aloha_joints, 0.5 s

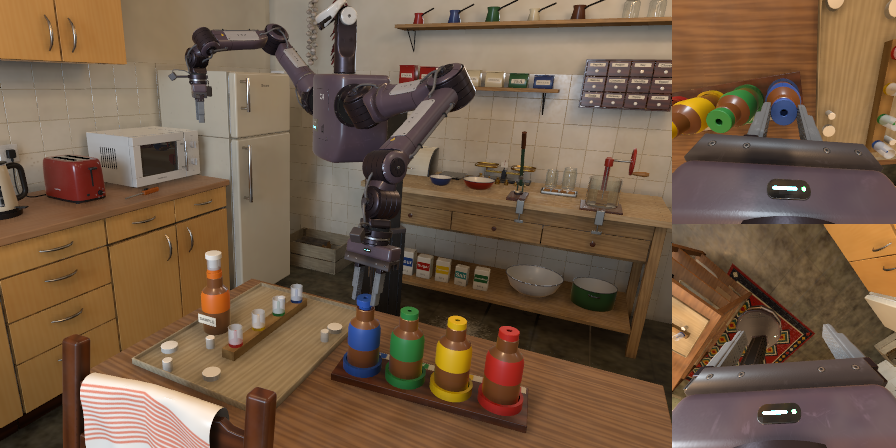R joints -26 142 29 92 -79 45 123, 488 -337 495, 0 0 -100, 0 -100 0, 110. L joints 58 117 -95 99 -43 5 -70, 229 645 193, 17 11 -98, 56 -83 0, 37. Torso joints 846. Base. Camera 613 1502 646, -33 -90 -29, -94 33 3
[1.005, 2.043, -1.651, 1.735, -0.755, 0.087, -1.225, 0.33, -0.450, 2.485, 0.513, 1.614, -1.372, 0.787, 2.145, 1.00, 0.846, 0.000, 0.000, 0.000]

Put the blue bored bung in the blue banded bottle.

[1.074, 2.059, -1.695, 1.805, -0.770, -0.072, -0.854, 0.26, -0.449, 2.488, 0.513, 1.609, -1.374, 0.791, 2.142, 1.00, 0.845, 0.000, 0.000, 0.000]
